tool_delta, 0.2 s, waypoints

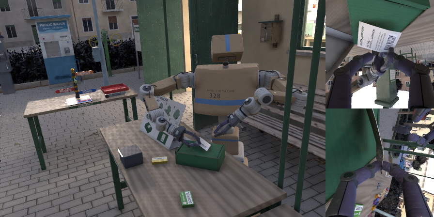R 142 630 1195, 82 37 -44, 33 -93 -17, 0, tips 0 -4 145, 0 7 146. L 245 583 1212, -75 65 11, -13 1 -99, 23, tips 0 21 146, 0 -19 147. Base. Camera 800, -3 33 94, 100 8 0

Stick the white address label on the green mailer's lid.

R501492503500500500500t500513493i500478487 L487478508502518503490t500495500i500506500 B500500500
